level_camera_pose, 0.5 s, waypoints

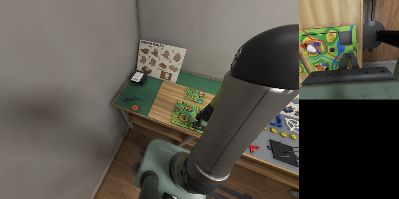R 323 650 227, 0 100 0, -37 0 -93, 12. Base. Camera 724, 0 84 55, 100 0 0
R581662307500600500463500407012 B500500500

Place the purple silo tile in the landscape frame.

R581666306500600500463500407000
